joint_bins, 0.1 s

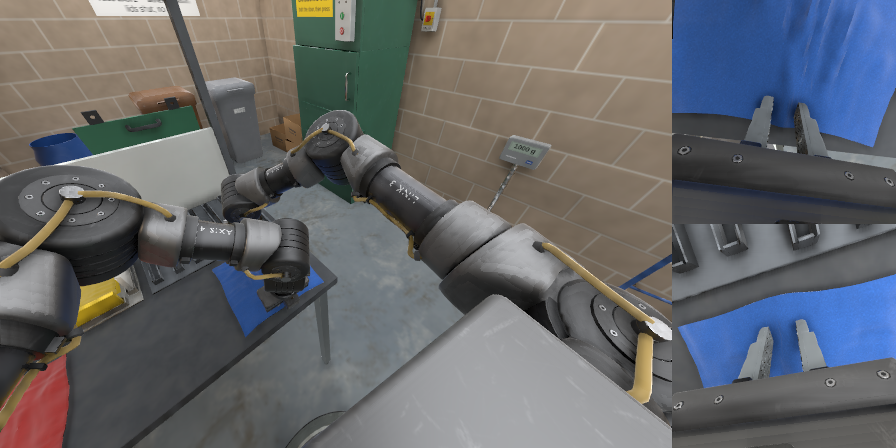R joints 98 3 -124 78 -52 -4 -20, 645 -58 10, 34 5 -94, 13 -99 0, 28. L joints 101 -21 -118 94 -69 -9 33, 455 -82 10, 34 5 -94, 13 -99 0, 25. Torso joints 719. Base. Head -32 43. Camera 120 -43 565, 62 -38 -68, -52 -85 0

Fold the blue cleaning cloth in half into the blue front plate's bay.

128 127 128 127 127 129 128 64 128 128 128 128 128 128 128 58 128 128 128 128 128 128
